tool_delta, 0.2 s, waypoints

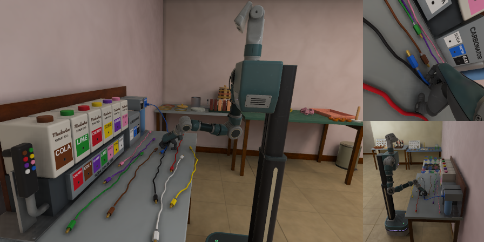R -67 472 1177, 3 94 34, -99 -1 11, 18, tips 17 24 106, 17 70 108, 6 43 74, -10 40 66, -21 39 59. Base. Camera 1290, 1 23 97, 100 -3 0

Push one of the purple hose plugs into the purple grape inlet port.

R505487499500500500501t500500500i500500500m500500500r500501499l500500500 B500500500
